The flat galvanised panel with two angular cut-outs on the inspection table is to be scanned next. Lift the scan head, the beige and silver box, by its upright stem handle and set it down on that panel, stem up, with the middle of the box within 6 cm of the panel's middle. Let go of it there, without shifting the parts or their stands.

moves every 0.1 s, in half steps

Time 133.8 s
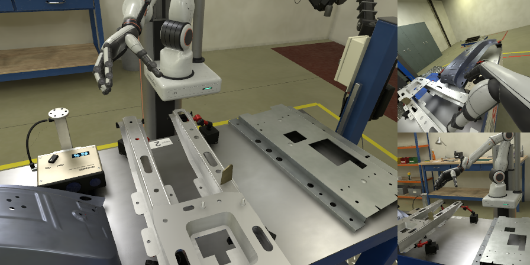C535 R461601458547560435419500441136t521485675i530648677m506649678r482650673l460647646e498517601

hold
R494500491502504498500t500506501i500494501m500494500r500494500l500496502
R482498474505512497500t500511501i500489501m500488500r500488500l500492504
R471498458505520495500t500511501i500488501m500488500r500488500
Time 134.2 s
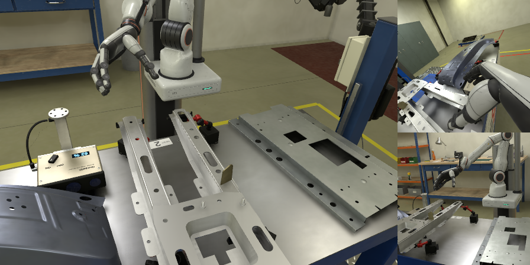C535 R458601454545560434416503446125t521493677i530639678m506640678r482641673l460641649e496516599

R461500448507528493500t500512500i500489500m500488500r500488500
R458502450509534494500t500512500i500489500m500488500r500488500l501497502
R460502454509538496500t500512500i500490500m500488500r500488500l501496502
R464502465509538496500t500512500i500489500m500488500r500488500
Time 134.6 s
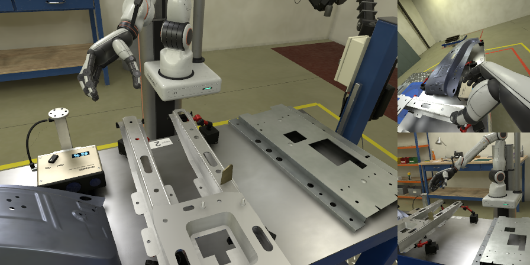C535 R448602443530563429406510469097t521508677i530626678m506625678r482626673l461636651e490514590

R466500473507538495500t500512500i500489500m500488500r500488500l500494503
R469500482507538495500t500510500i500489500m500488500r500489500l500493503
R472502487507540495500t500501500i500499500m500499500r500495500l500490503
R475504491505540497500t500510499i500495499m500497499r500497500l500488502
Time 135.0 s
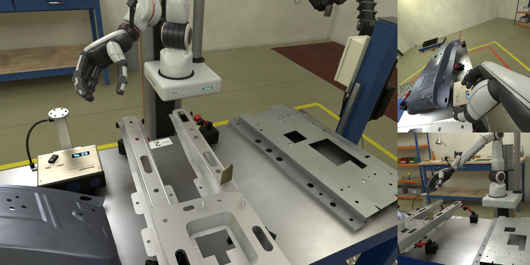C535 R441603439514566426401514494076t521518677i530615678m506614678r482614673l461628655e487514582

R476504496505538497500t500502500i500497500m500498500l500497501
R478504500503538496500t500503500i500496500m500496500l500496500
R479504504503538496500t500506500i500496500m500497500r500499500l500493499
R480504507503538496500t501516498i500492499m500496499l500492499
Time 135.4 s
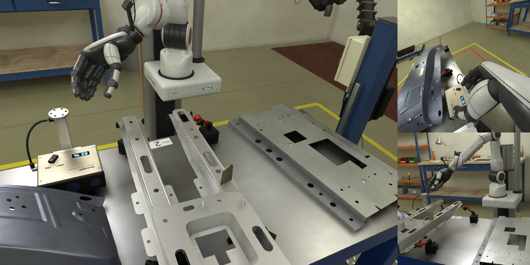C535 R435604439492568427405517526065t522525676i530610678m506611678r482613673l461616655e486514574

R482504507501538496500t500499500i500501500m500500501
R484504507501538496500i500503500m500501500
R485504505501538496500
R487504506498538498500
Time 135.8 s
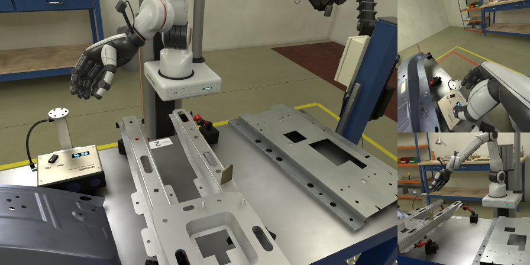C535 R430604441473568432417519553068t521522676i530612678m506611677r482613673l461615655e485515565

R487506504496538497500
R487508504496538497500
R489512502496538499500
R490514498494538499500
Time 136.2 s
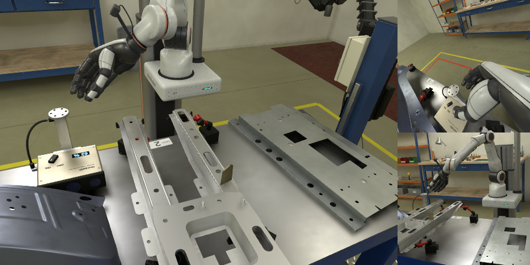C535 R427606442455567440436522573069t521522676i530612678m506612677r482613673l461615655e485517553

R491514496494536499500
R492514497494532499500
R494514497496524501500
R494508499498516502500
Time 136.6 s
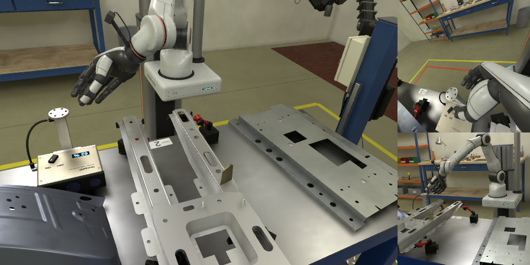C535 R425609442444565448452525584069t521522676i530612678m506612677r482613673l461615655e485521542

R498502502498506500500
hold
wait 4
R500498502
hold
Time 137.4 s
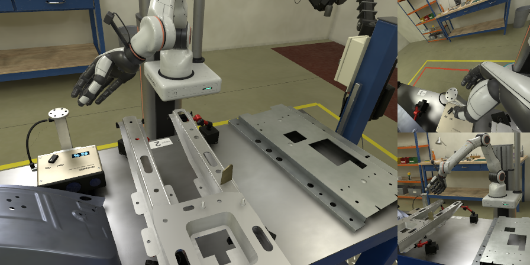C535 R424609442443564449454526585069t521522676i530612678m506612677r482613673l461615655e485522541

hold
R492514501
R484530497
R475548493
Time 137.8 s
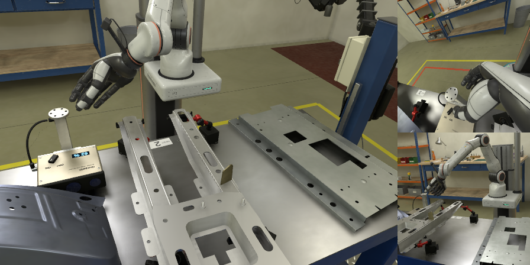C535 R422614441443564449454526585069t521522676i530612678m506612677r482613673l461615655e484523539

R471554491
R466560488500502500500
R460560485
R461552483
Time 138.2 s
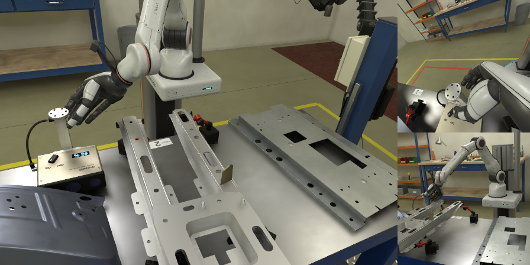C535 R415626438442565450455526586069t521522676i530612678m506612677r482613673l461615655e481528531

R460540485
R468522486
R476512489
R489502496
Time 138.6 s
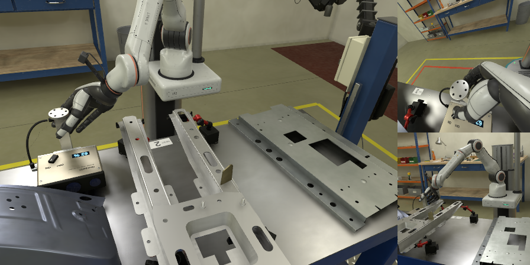C535 R407632434442565450455526586069t521522676i530612678m506612677r482613673l461615655e478532526

hold
hold
hold
R500498500t500503500i500498500m500498500r500497500l500496500
Rt500505500i500495500m500496500r500495500l500494500
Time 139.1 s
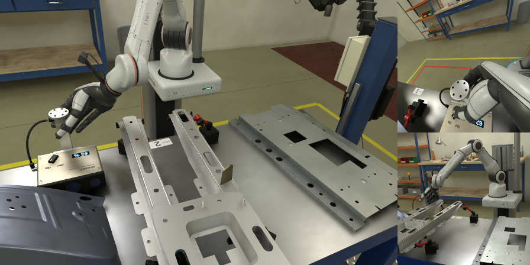C535 R407632434442565450455526585068t521522676i530611678m506611677r482612673l461614655e478532525

Rt500505500r500495500l500494500
Rt500504500i500496500m500496500r500495500l500494500
Rt500504500i500496500m500496500r500495500l500494500
Ri500496500m500496500r500495500l500494500
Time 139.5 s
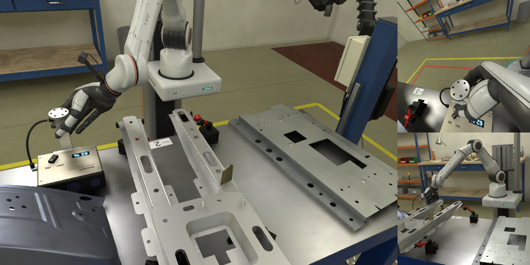C535 R407632434442565450455526585057t522528677i530606678m506606677r482605673l461606655e477532525

Rt500504500i500496500m500496500r500495500l500494500
Rt500504500i500496500m500496500r500495500l500495500
Rt500504500i500496500m500496500r500495500l500495500
Rt500504500i500496500m500496500r500495500l500495500
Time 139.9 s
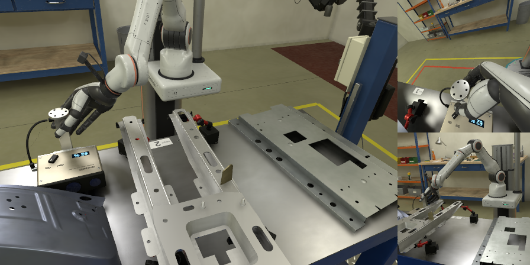C535 R407632434442565450455526585047t522532677i530600678m506601677r482599673l461599655e477532525

Rt500504500i500496500m500496500r500495500l500495500
Rt500504500i500496500m500496500r500499500l500495500
Rt499504500i500496500m500496500l500495500
Rt499504500i500496500m500496500l501495500
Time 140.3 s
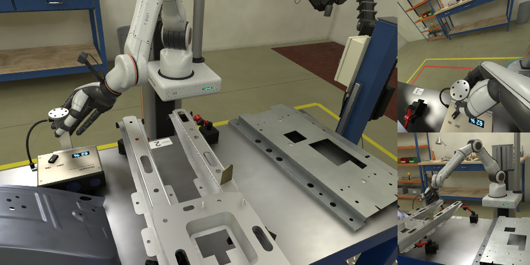C535 R407632434442565450455526585039t522536677i530596678m506596677r482597673l460593655e477532525

Rt500505500i500496500m500496500l501495500
Rt500505500i500496500m500501500l500495500
Rt500505500i500496500l500496500
Rt500504500i500496500l500496500
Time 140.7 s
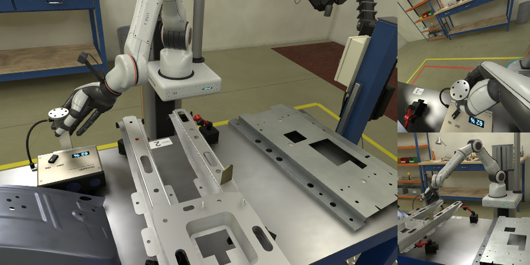C535 R407632434442565450455526585029t521543677i530590678m506595678r482597673l461586655e477532525

Rt500504500i500496500l500495500
Rt500504500i500501500l500495500
Rt500504500l500495500
Rt500504500l500495500
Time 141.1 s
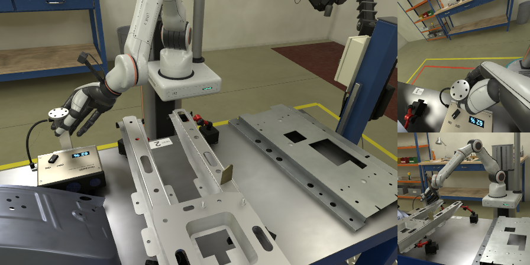C535 R407632434442565450455526585025t521547677i530590678m506596678r482597673l461580655e477532525

Rt500505500
Rt501504498i500497499r500499499l500513500
Rt502514495i500492498m500497499r500497499
Rt503523491i499487496m500494498r500496499
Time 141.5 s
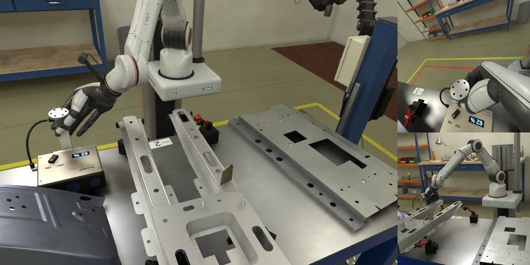C535 R407632434442565450455526585022t521549676i530589678m506596677r482597672l460588655e478532525

Rt503526491i499487496m500493498
hold
R501496504t503524491r500496499
R501488504
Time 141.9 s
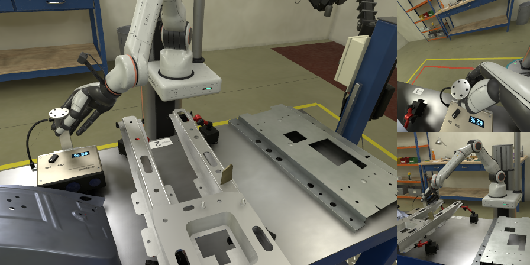C535 R407632434442565450455525585020t521551676i530588677m506595677r482597672l461591655e477532525

R501476504
R502458502t506523492
R500440502
R502424502
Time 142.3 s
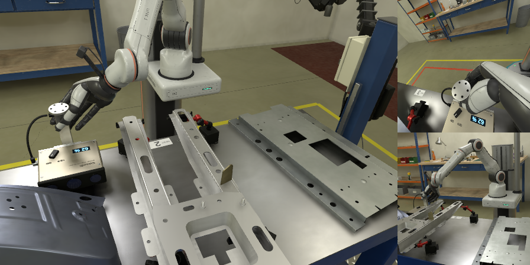C535 R407626435442565451454523586018t516552675i529586677m505596677r482599673l461592655e478531527

R505408505
R505402507494498499500t511522492i500491497m500491497l500499500
R504404509494496497500
R504404511494490497500
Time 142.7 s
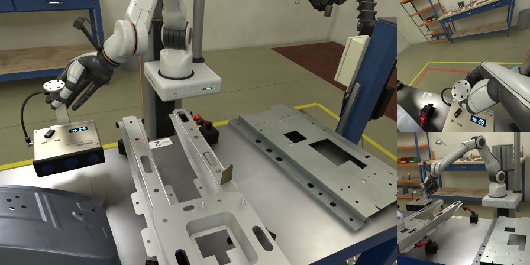C535 R408608435442565451453523585018t517552675i530586677m505596677r482599673l460591655e479525535

R504404513492486497500
R505410515492486497500
R507418516494486499500
R507430516494490499500t511522492
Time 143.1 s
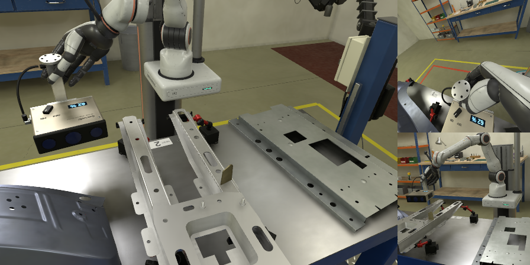C535 R409590437448565444444523579018t518552675i530586677m505596677r482599672l460591655e481520547

R506446513494494497500
R502466509
hold
R502492502494500497500
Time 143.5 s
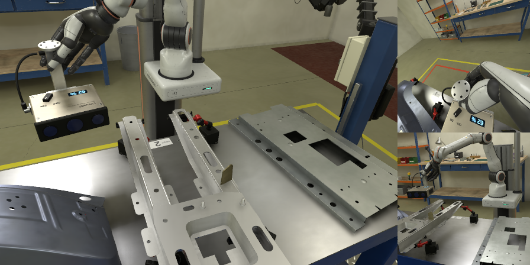C535 R410584439450565443442523578018t518552675i530586677m505596677r482598672l460591655e482518551

Rt512523492
R508492503493500495500
R525488496493498495500
R547482488493494495500
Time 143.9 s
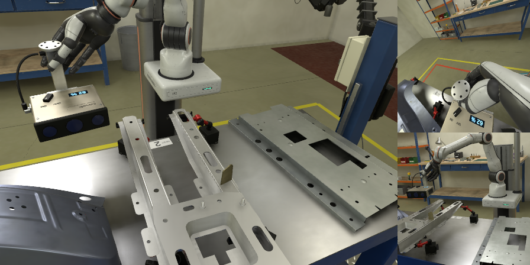C535 R410584438450565442442524578018t520552675i530586677m505597677r482598672l460591655e482518551

R569478480493490495500
R584476477493486495500
R596474475493482495500
R600474476493482495500
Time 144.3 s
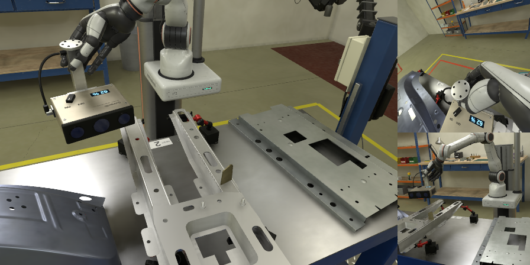C535 R429580432457564437434525571018t520552675i530586677m505597677r482598672l460591655e485518553

R604476478493480495500
R605478481495476495500
R604478487495474493500
R606480489495474493500
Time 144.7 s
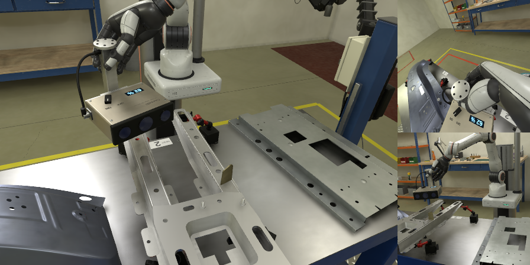C535 R452576427468564431424526559018t521552675i530586677m505597677r482598672l460591655e489517556

R605480491493472493500
R607484491493470493500
R607484495495470493500
R606484499495470493500
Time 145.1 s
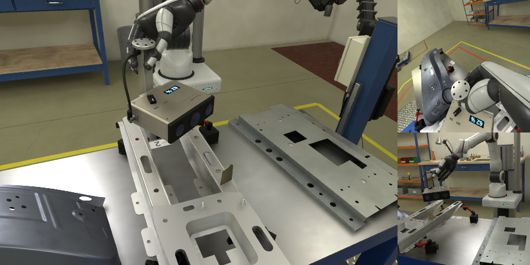C535 R473574424481564425414527544018t521552675i530586677m505597677r482598672l460591655e492516560

R606486501495470493500
R605488503495470493500
R605490505495468493500
R604490507498468491500
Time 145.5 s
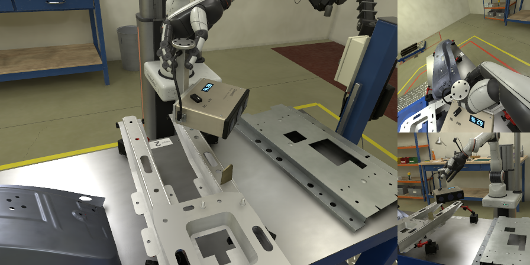C535 R498573424498563422407527525018t521552675i530586677m505597677r482598672l460591655e493515564

R604492511498470491500t510522492i498491497m501490497r501495499
R604494511498470491500
R603496515498468491500
R603496515498468491500
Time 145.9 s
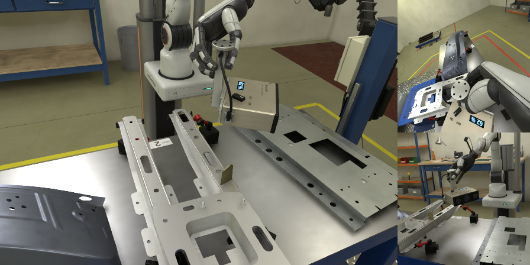C535 R522573426516563424404527503019t521552675i529587677m505597677r482598672l460591655e494515566

R601498517498472491500
R604502519498472491500
R604504521499472492500
R602506523499472492500
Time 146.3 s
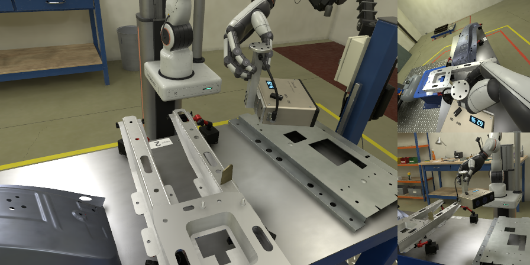C535 R549575430533562429406527480019t521552675i529587677m506597677r482598672l460591655e496515566

R599508524499474492500
R599514526499476492500
R598518528499478492500
R596522530502480490500
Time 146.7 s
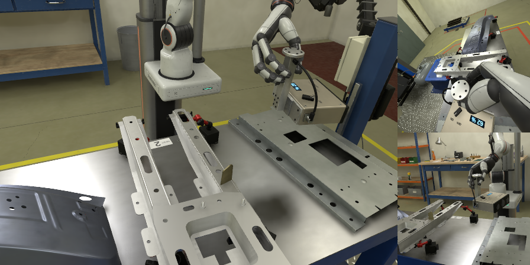C535 R572579435545561435411527463019t521552675i529587677m506597677r482598672l460591655e501516565

R592530529502482490500
R590540529501484492500
R580556529501490492500
R570568529503494492500
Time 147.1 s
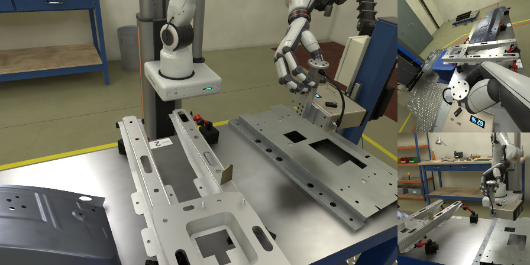C535 R593589442552561440416528454019t521552675i529587677m506597677r482598672l460591655e509518561

R549582523
R532590516t511522493m500489497
R513584508
R503570507
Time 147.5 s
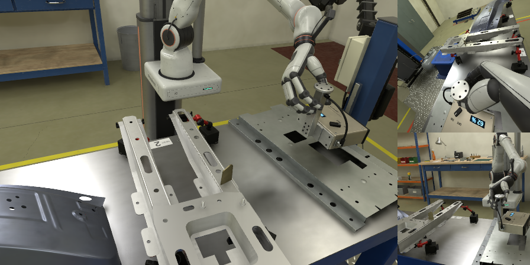C535 R602609445553561441416528453019t521552676i529587677m505597677r482598672l460591655e518522557

R495550503
R494532501
R493512503
R493498503
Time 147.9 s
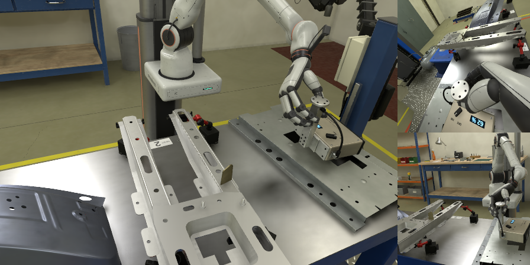C535 R602618445554561441416528453019t521552676i529587677m505597677r482598672l460591655e521524555

hold
hold
R496492501505500493500
hold
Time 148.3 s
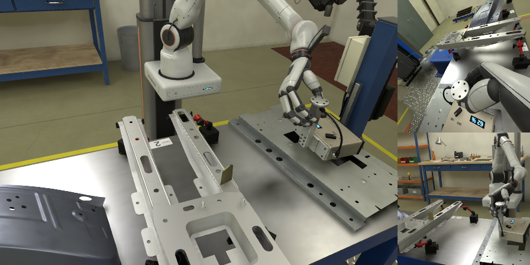C535 R602618445554561441416528453019t521552676i529587677m505597677r482598672l460591655e520524555

R497494504
R499500508501500492500
R498502510499500494500
R496502511499500494500
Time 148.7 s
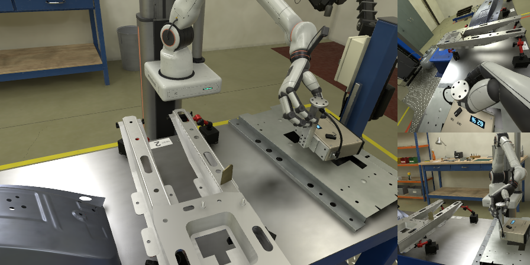C535 R602619446554560441417529453019t521552676i529587677m505597677r482598672l460591655e521524555

R494504509499500494500
R495504505
R497504504
R497504504
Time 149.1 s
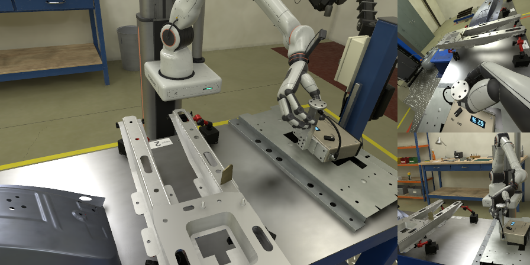C535 R602622447554559440417528452019t521552676i529587677m505597677r482598672l460591655e522524555

R495504503
R496504501
R496504501t509521492m501489496r500495499
R495508503
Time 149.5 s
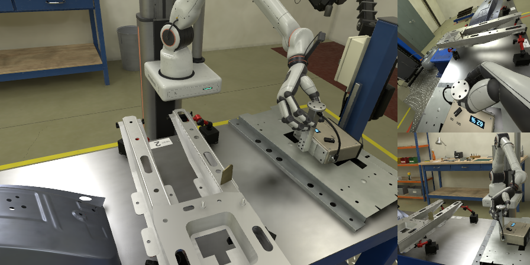C535 R602623447555558440417528452019t522552676i529587677m505597677r482597672l460591655e522525554

R498492502
R498490502
hold
hold
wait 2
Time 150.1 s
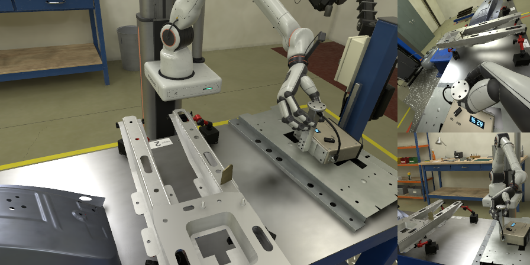C535 R602623447554559440417528452019t522552676i529587677m506596677r482597672l460591655e522525554

R498498502500502500500t505515495i500494498m500492498r500497499
Rt502504499i500498500m500498500r500499500
R498496502503500496500t500499500i500501500m500501500r500501500l500501500
Rt500498500i500501500m500502500r500502500l500502500
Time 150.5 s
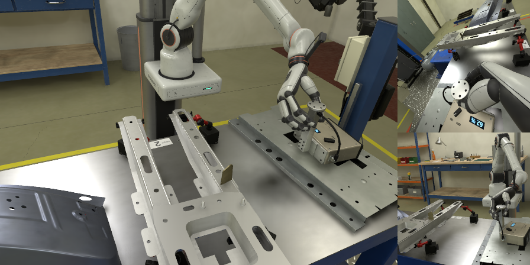C535 R602623447553559439416526452020t522551676i530587678m505597677r482597672l460591655e523525554

Rt501498500i500502500m500502500r500502500l500503500
Rt501498500i500502500m500502500r500503500l500503500
Rt501491500i500507500m500506500r500506500l500508500
Rt501480500i500515500m500513500r500511500l500514500
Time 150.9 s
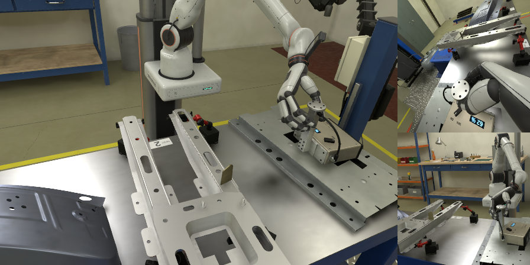C535 R602623447554558440417528452028t521546676i530591677m505601677r482602672l460595655e522525554

Rt501471500i500518501m500517501r500515500l501517500
Rt500478500i500517500m500516500r500515500l501516500
Rt500490500m500508500r500509500
Rm500502500r500502500
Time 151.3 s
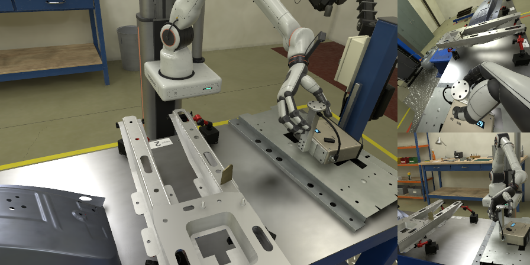C535 R602623447554559440417528452075t522519676i530612678m505620677r482619672l461615655e522525554

R495498505i500501500m500497500r500497500
R491492517m500496500r500496500
R484484530m500496500r500496500
R478472543m500496500
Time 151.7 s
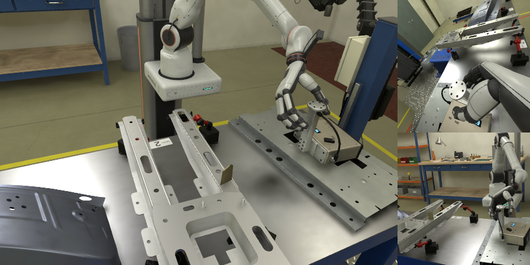C535 R601622449554559440417528452074t522520676i530613678m505616678r482616672l461616655e520523556

R474460552
R471446556
R471434556
R473426550
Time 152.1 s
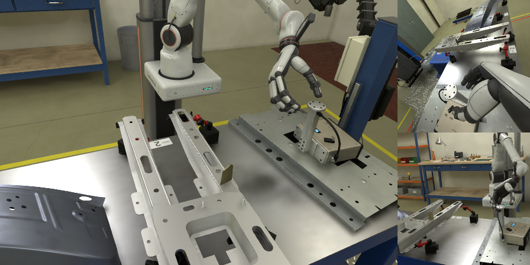C535 R595611462554558440417528452072t522520676i530613678m505613678r482614672l461616655e509518565

R476422544
R479426535
R485434528
R488448520
